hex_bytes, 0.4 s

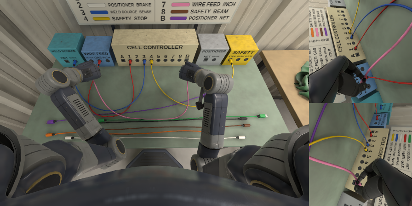R 176 496 410, 39 65 65, -90 13 42, 2, tips 15 35 124, 16 59 126, 6 45 63, -10 43 56, -22 42 51. L -307 490 402, -47 66 59, -85 -16 -50, 3, tips 15 -33 125, 16 -57 126, 7 -45 63, -10 -43 56, -22 -41 51. Base. Head 0 63. Camera 621, 0 89 45, 100 0 0

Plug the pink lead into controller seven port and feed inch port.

7FBB1294562D81759CFFF8008008008008008008008008008008008008008008007C95D69BDA73799A7FFFF7FA85181A7F77A382A800800800800800800800800800800800800800800
